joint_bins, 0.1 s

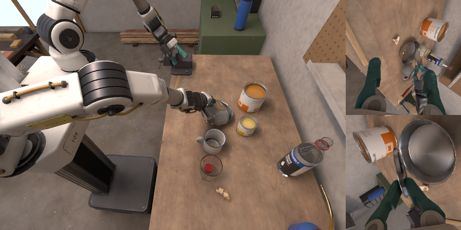R joints -16 75 25 73 5 -14 -125, 575 176 126, 57 51 -64, -48 -41 -77, 2. L joints 54 42 7 116 -102 -40 -58, 423 381 196, 63 -33 -71, 63 -33 71, 72. Torso joints 865. Camera 483 -313 709, -10 57 -81, 99 9 -5

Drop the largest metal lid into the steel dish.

127 130 128 124 128 129 128 0 128 128 128 128 128 128 128 255 128
